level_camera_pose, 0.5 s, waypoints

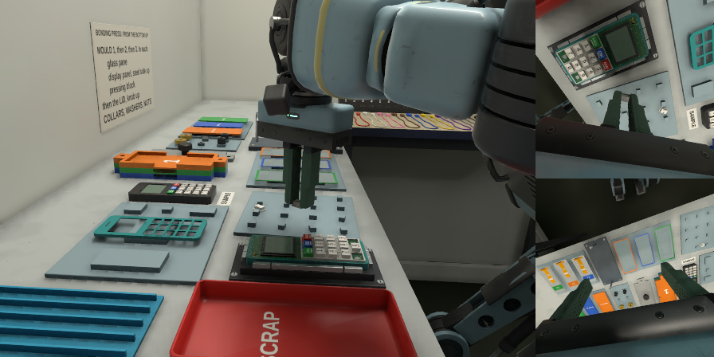R 130 -71 915, 0 100 0, -15 0 -99, 110. L 46 188 517, -1 100 0, -78 0 62, 13. Base. Camera 250, 1 31 95, 100 -2 0
R533482479500600500485500401110 L511547379499600500422500562013 B500500500

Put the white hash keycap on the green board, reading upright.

L526548366500600500497500600010
